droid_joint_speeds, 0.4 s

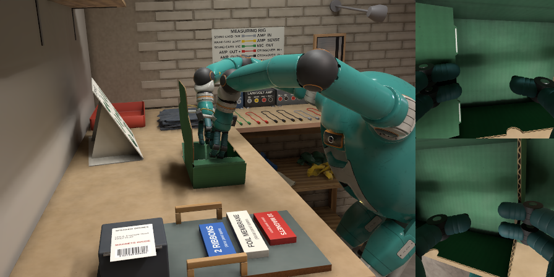R joints 130 66 -89 94 -63 68 -38, 560 -92 70, 5 36 -93, 2 -93 -36, 26, tips 0 -22 130, 12 21 131, -12 21 131. L joints 144 55 -101 99 -74 64 -21, 560 36 80, 25 -17 -95, -4 -99 16, 47, tips 0 33 129, 12 -32 131, -12 -31 131. Torso joints 341. Base. Camera 749 1202 455, -14 -95 -27, -99 16 -3

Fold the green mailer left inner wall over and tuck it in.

[-0.01, 0.00, 0.00, 0.00, 0.00, -0.01, 0.00, 0.73, 0.000, 0.000, 0.000, 0.000, 0.000, 0.000, 0.000, 0.000, 0.000, -0.05, 0.67, 0.23, 0.10, 0.44, -0.08, -0.64, 0.62, 0.000, 0.000, 0.000, 0.000, 0.000, 0.000, 0.000, -0.004, 0.001, 0.003, 0.000, 0.000, 0.000]
